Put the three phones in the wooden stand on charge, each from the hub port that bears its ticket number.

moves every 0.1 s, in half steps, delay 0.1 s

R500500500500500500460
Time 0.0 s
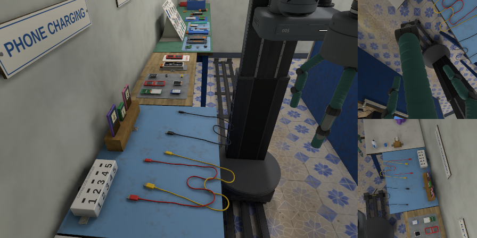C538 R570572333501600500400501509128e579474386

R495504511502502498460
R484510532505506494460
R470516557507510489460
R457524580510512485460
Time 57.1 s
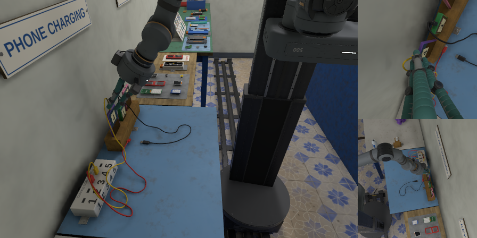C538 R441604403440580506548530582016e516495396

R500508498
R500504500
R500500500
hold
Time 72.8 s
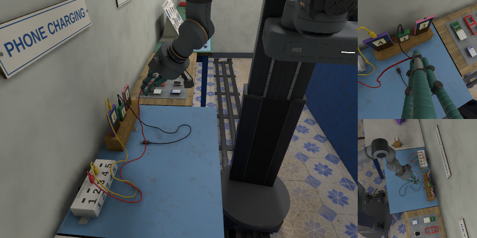C538 R467599421444576531494459591016e522484397

R462476570444544518500
R454480571446542514500
R444486568448540512500
R432508549455534509500
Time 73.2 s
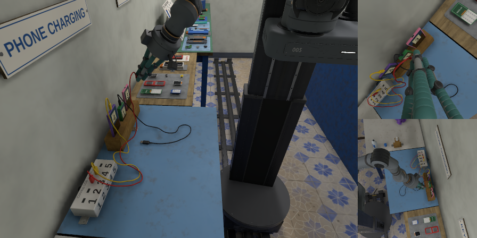C538 R459593436442579518529500596016e524480414

R427532526463528508500
R447542508477516506500
R474540499490506503500
R492524495
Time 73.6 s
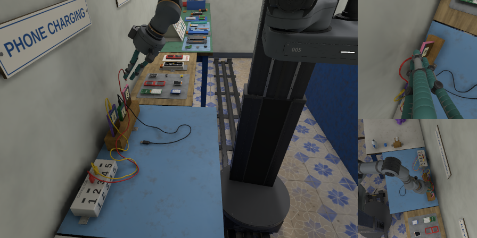C538 R446598444442581509548525584016e512485426

R498508496500500502500
hold
hold
hold
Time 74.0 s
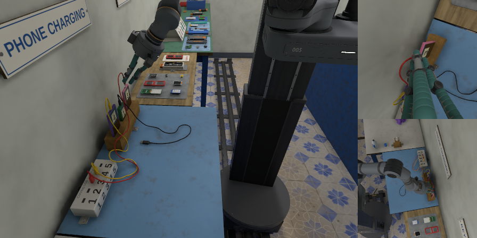C538 R445601444441580509549527583016e511488427

R496504496
R495510493
R496512496
R498510500
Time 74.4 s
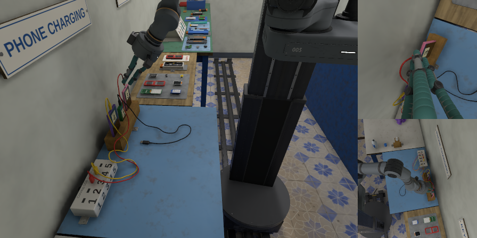C538 R444603443441580509549527583016e510489426

R500508502
R500508500
R500510500
R500512500
